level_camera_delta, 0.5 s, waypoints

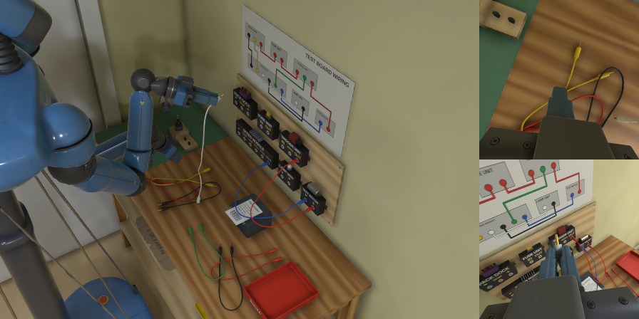R -79 927 1283, 94 34 6, 7 0 -100, 10. L -239 1323 1436, 36 87 33, 67 0 -74, 0. Base. Camera 1437, 0 68 73, 100 0 0

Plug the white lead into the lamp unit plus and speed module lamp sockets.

R500500499500500500490 L520504486476453517500 B500500500
